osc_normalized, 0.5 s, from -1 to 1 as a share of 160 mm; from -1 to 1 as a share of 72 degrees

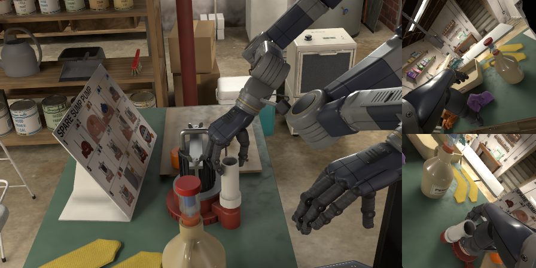R 464 58 177, 0 0 -100, 98 22 0, 38, tips 15 18 124, 24 72 125, 6 71 125, -10 43 56, -22 42 51. L 389 428 311, 26 8 -96, -96 1 -26, 96, tips 15 12 123, 21 -106 124, 4 -106 125, -13 -107 122, -28 -104 102. Base. Camera 669 916 789, -14 -85 -51, -98 19 -5

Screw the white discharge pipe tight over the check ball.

[-0.002, 0.005, 0.003, -0.001, 0.002, 0.400, 0.00, -0.002, -0.014, 0.000, 0.001, 0.023, 0.001, 0.000, 0.046, 0.001, 0.002, -0.005, 0.026, -0.005, -0.009, 0.022, 0.001, 0.001, -0.001, 0.000, 0.000, 0.000, -1.00, 0.000, 0.000, 0.000, 0.000, 0.000, 0.000, 0.000, 0.000, 0.000, 0.000, 0.000, 0.000, 0.000, 0.000, 0.000, 0.000, 0.000, 0.000]
